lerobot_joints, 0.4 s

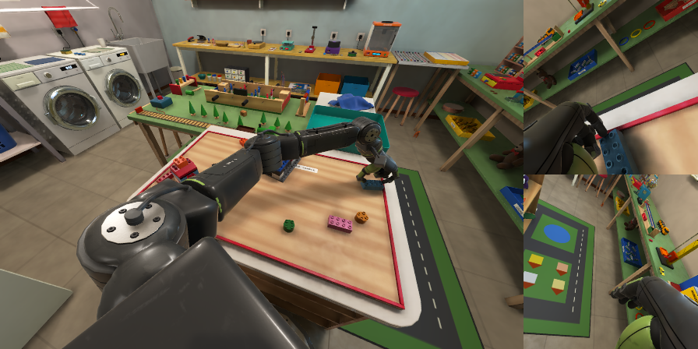R joints -9 82 53 111 88 -98 15, 357 -467 254, 0 0 -100, 100 0 0, 96, tips 15 -12 123, 21 106 124, 4 106 125, -13 107 122, -28 104 102. L joints 75 19 -68 57 80 -60 -18, 648 65 29, 1 0 -100, -64 77 0, 34, tips 15 -13 110, 15 -80 110, 6 -43 74, -10 -40 66, -21 -39 59. Torso joints 315. Base. Head 44 45. Camera 80 55 486, 50 50 -71, 70 -71 0
{"right_j1.pos": -8.6, "right_j2.pos": 82.5, "right_j3.pos": 52.8, "right_j4.pos": 110.8, "right_j5.pos": 87.5, "right_j6.pos": -98.3, "right_j7.pos": 14.9, "right_grip.pos": 100, "right_thumb_x.pos": 14.9, "right_thumb_y.pos": -12.0, "right_thumb_z.pos": 123.1, "right_index_x.pos": 21.1, "right_index_y.pos": 105.6, "right_index_z.pos": 124.2, "right_middle_x.pos": 4.0, "right_middle_y.pos": 106.3, "right_middle_z.pos": 125.3, "right_ring_x.pos": -12.5, "right_ring_y.pos": 106.7, "right_ring_z.pos": 121.6, "right_little_x.pos": -28.1, "right_little_y.pos": 104.4, "right_little_z.pos": 102.2, "left_j1.pos": 75.2, "left_j2.pos": 19.1, "left_j3.pos": -68.5, "left_j4.pos": 57.0, "left_j5.pos": 80.0, "left_j6.pos": -59.9, "left_j7.pos": -18.2, "left_grip.pos": 35, "left_thumb_x.pos": 14.8, "left_thumb_y.pos": -13.3, "left_thumb_z.pos": 109.6, "left_index_x.pos": 15.2, "left_index_y.pos": -80.4, "left_index_z.pos": 110.4, "left_middle_x.pos": 6.3, "left_middle_y.pos": -43.3, "left_middle_z.pos": 74.5, "left_ring_x.pos": -9.6, "left_ring_y.pos": -39.9, "left_ring_z.pos": 66.0, "left_little_x.pos": -21.1, "left_little_y.pos": -38.9, "left_little_z.pos": 59.2, "t1.pos": 314.8, "forward.pos": 0.0, "left.pos": 0.0, "turn_left.pos": 0.0, "pan.pos": 44.5, "tilt.pos": 45.1}

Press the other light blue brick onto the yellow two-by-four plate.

{"right_j1.pos": -8.7, "right_j2.pos": 82.6, "right_j3.pos": 52.7, "right_j4.pos": 110.8, "right_j5.pos": 87.5, "right_j6.pos": -98.2, "right_j7.pos": 15.0, "right_grip.pos": 100, "right_thumb_x.pos": 14.9, "right_thumb_y.pos": -12.0, "right_thumb_z.pos": 123.1, "right_index_x.pos": 21.1, "right_index_y.pos": 105.6, "right_index_z.pos": 124.3, "right_middle_x.pos": 3.9, "right_middle_y.pos": 106.3, "right_middle_z.pos": 125.3, "right_ring_x.pos": -12.6, "right_ring_y.pos": 106.7, "right_ring_z.pos": 121.6, "right_little_x.pos": -28.2, "right_little_y.pos": 104.3, "right_little_z.pos": 102.2, "left_j1.pos": 75.0, "left_j2.pos": 19.0, "left_j3.pos": -68.5, "left_j4.pos": 56.7, "left_j5.pos": 79.9, "left_j6.pos": -59.7, "left_j7.pos": -18.4, "left_grip.pos": 29, "left_thumb_x.pos": 15.8, "left_thumb_y.pos": -17.5, "left_thumb_z.pos": 106.4, "left_index_x.pos": 16.2, "left_index_y.pos": -75.5, "left_index_z.pos": 107.3, "left_middle_x.pos": 6.4, "left_middle_y.pos": -43.3, "left_middle_z.pos": 74.6, "left_ring_x.pos": -9.6, "left_ring_y.pos": -39.9, "left_ring_z.pos": 66.0, "left_little_x.pos": -21.4, "left_little_y.pos": -39.3, "left_little_z.pos": 58.9, "t1.pos": 314.8, "forward.pos": -0.1, "left.pos": 0.2, "turn_left.pos": 0.0, "pan.pos": 44.5, "tilt.pos": 45.1}
